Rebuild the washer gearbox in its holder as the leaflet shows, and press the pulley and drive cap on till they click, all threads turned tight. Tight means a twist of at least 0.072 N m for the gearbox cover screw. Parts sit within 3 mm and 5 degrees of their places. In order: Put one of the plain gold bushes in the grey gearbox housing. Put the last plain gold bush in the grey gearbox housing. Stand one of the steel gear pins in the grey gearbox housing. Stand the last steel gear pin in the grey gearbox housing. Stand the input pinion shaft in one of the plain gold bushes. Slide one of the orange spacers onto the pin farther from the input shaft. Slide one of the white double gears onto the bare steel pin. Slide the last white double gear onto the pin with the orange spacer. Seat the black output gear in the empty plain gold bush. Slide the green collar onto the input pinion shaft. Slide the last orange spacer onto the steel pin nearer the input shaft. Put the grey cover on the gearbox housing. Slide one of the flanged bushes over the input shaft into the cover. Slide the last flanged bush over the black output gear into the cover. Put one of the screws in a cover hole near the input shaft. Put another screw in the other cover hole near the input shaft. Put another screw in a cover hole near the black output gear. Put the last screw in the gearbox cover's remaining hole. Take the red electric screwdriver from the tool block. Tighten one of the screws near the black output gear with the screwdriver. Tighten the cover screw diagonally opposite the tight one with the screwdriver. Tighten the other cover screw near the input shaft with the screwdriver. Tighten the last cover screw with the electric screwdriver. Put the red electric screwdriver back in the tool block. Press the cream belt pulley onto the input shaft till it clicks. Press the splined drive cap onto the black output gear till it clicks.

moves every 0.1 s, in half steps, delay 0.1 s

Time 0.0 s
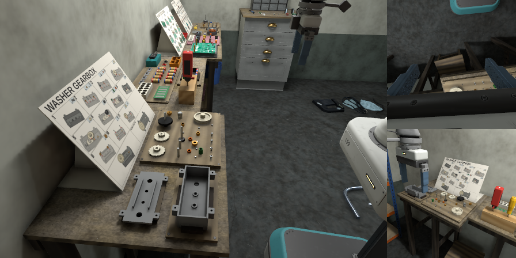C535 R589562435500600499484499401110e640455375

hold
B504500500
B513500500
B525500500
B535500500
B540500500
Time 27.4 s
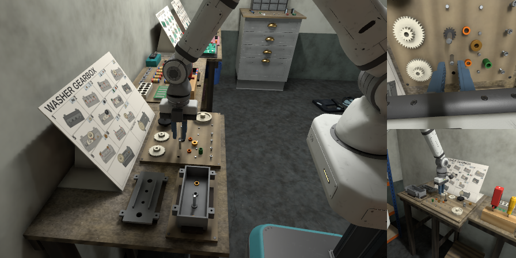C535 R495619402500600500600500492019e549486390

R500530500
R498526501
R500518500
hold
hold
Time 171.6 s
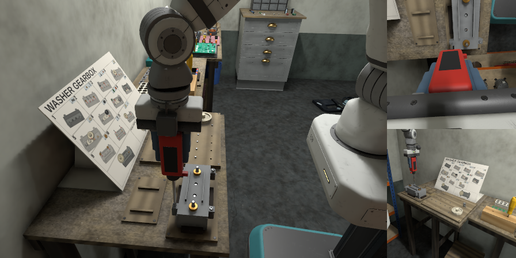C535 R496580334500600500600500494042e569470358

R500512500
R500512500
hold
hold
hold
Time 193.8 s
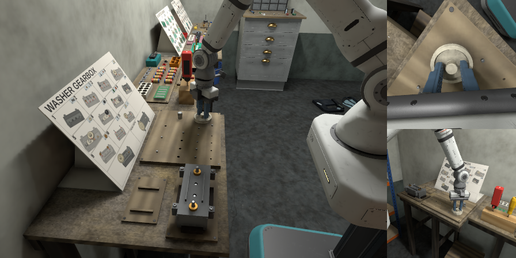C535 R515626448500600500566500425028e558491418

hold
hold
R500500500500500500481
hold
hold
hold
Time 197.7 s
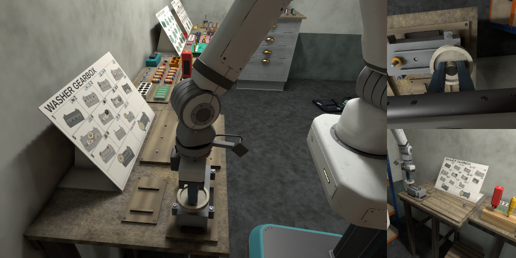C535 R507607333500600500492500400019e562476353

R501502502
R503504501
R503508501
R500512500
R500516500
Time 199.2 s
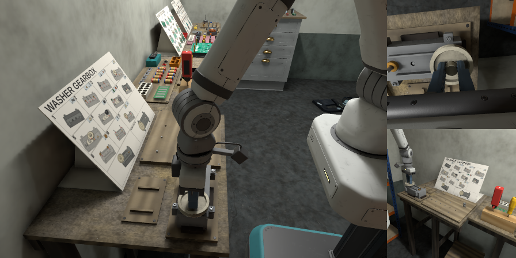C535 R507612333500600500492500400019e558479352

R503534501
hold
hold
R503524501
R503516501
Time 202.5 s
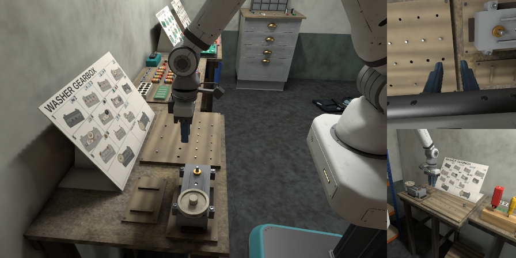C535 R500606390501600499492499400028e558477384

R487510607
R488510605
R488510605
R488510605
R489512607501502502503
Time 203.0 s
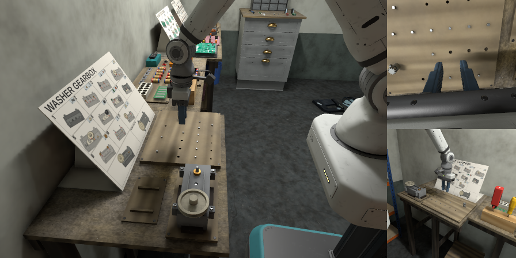C535 R496608418501600499492499400028e555483399

R489512607
R488512605502500499500
R489524596
R489536585
R492542554
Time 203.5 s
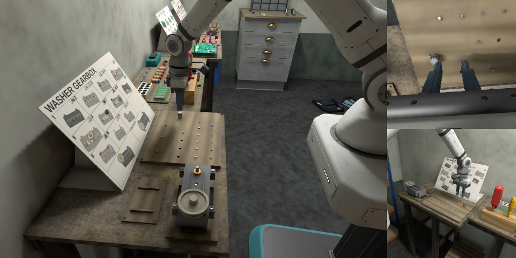C535 R493613444501600499492499400031e552494413

R498540524
R500524504
R500508500
hold
hold
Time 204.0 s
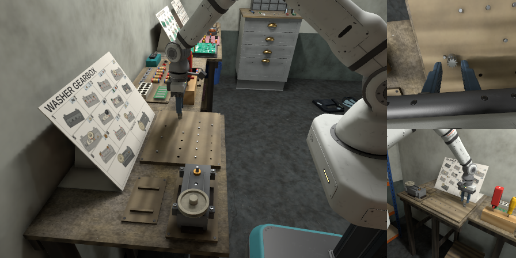C535 R492620450501600500492500400031e550498416

R500510500
R500522500
R500526500
R500522500
R500514500
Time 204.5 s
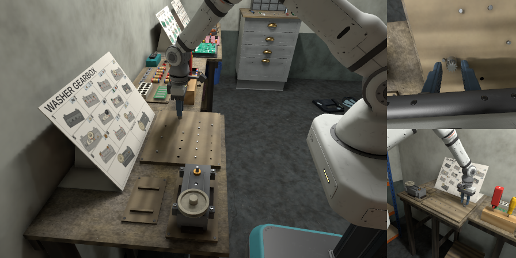C535 R492624450501600500492500400031e548500417

R500508500
hold
hold
R500498500500500500477
hold
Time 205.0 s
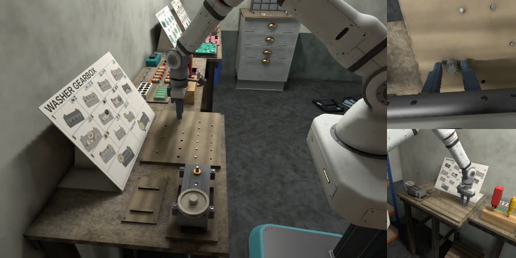C535 R492626450501600500492500400030e548501417

hold
hold
hold
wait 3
R502484495
R504468483
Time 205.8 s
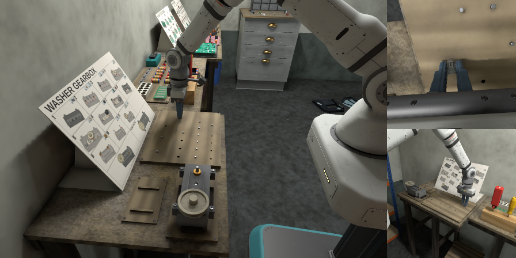C535 R492625450501600500492500400014e548500417

R509466450
R515474420
R517480402
R520480399
R520480399
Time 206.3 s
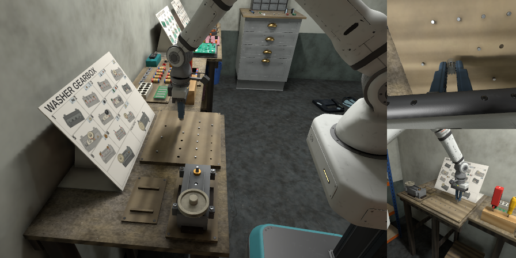C535 R495618432501600500491500400014e551489405

R520478399
R519480397
R520480399
R518480399
R518478399
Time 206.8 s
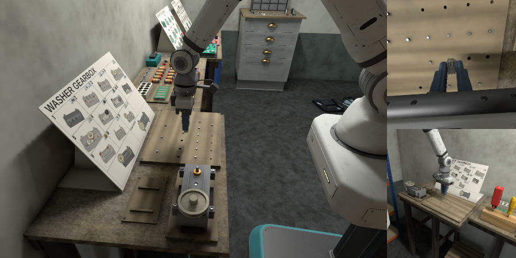C535 R500613406501600500491501400014e556480390

R519480397
R519480397
R518480399
R518480399498500501500
R519480401
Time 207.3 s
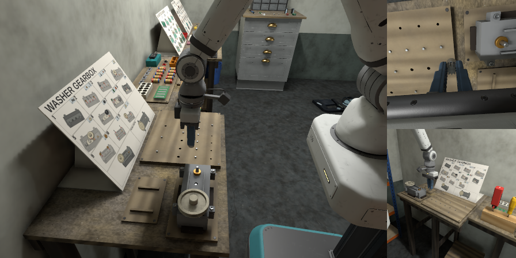C535 R506607376501600501491501400014e561474375

R516482406
R513494431
R507504457
R504506482
hold
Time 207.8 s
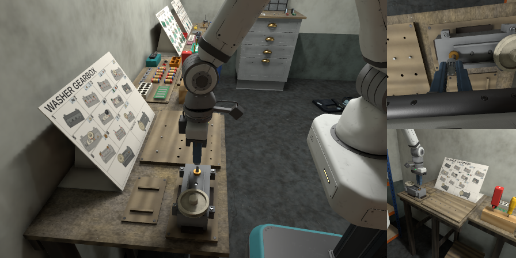C535 R509606361501600500491500400014e564473367

R500500500
hold
hold
R501502502
R503504501
R503510501
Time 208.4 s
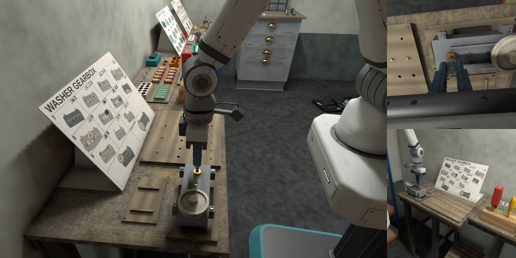C535 R509606361501600500491500400014e563473368

R500512500
R500516500
R500518500
R500512500
R500504500
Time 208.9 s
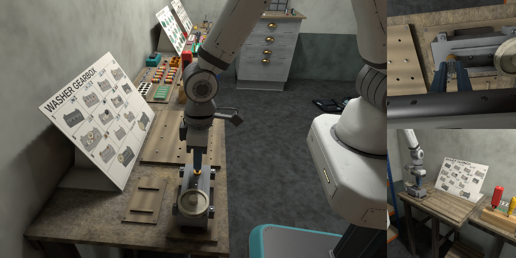C535 R509610361501600500491500400014e561475367

hold
hold
R500506500
R500510500
R500512500
R500516500
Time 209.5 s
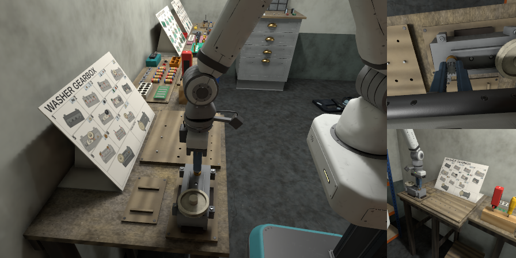C535 R509611361500600500491500400014e560476367

hold
hold
R502506499
R502498499
R502492499
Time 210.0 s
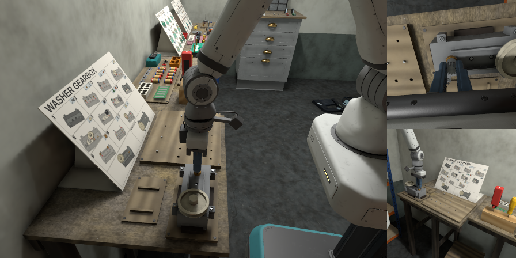C535 R509611361500600500491500400014e560475367

R500486500
R500488500
hold
hold
R501502502
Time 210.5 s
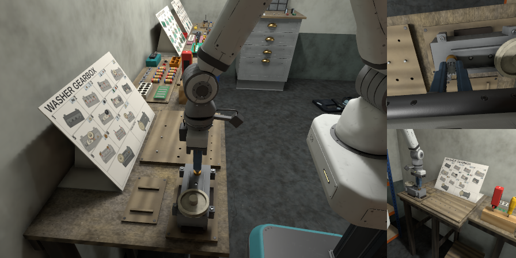C535 R509610361501600500491500400014e561475367

R501508502
hold
R500504500
hold
hold
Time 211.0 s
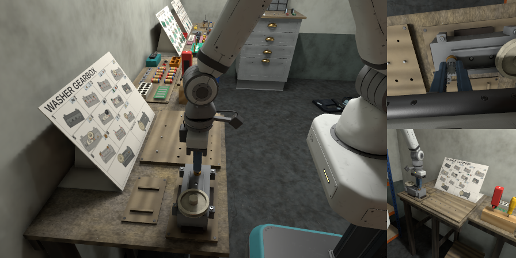C535 R509611361501600500491500400014e560475367

R502500499500500500512
hold
R500498500
hold
hold
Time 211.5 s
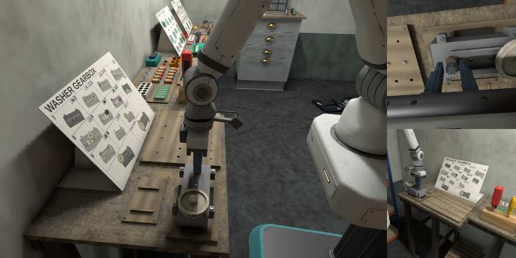C535 R509611361501600500491500400026e560475367

hold
R500480500500500500506
R502458499500500500527
R515430499
R527414498500500500540
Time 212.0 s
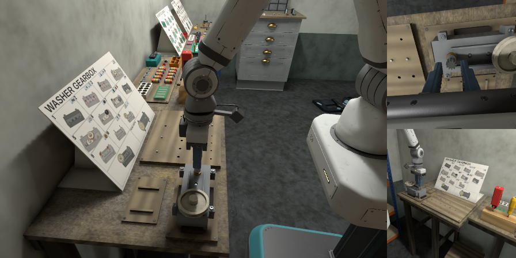C535 R510603361500600500491500400039e566471368

R544410497500500500540
R554418495500500500540
R547438495500500500533
R533458496
R515480499
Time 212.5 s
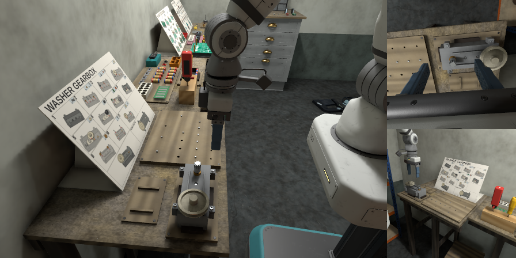C535 R521585360500600500491500400084e587461369

R504494500501500497500
hold
hold
hold
hold
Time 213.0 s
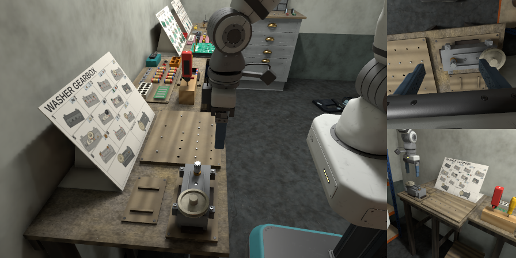C535 R522584360501600500491500400090e587461369

hold
hold
hold
hold
hold
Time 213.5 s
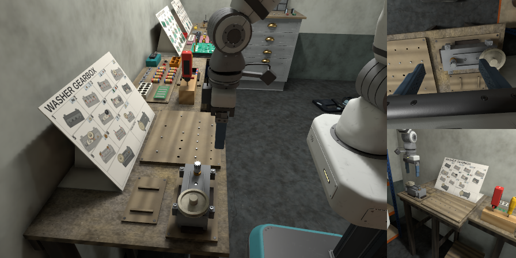C535 R522584360501600500491500400090e587461369

done
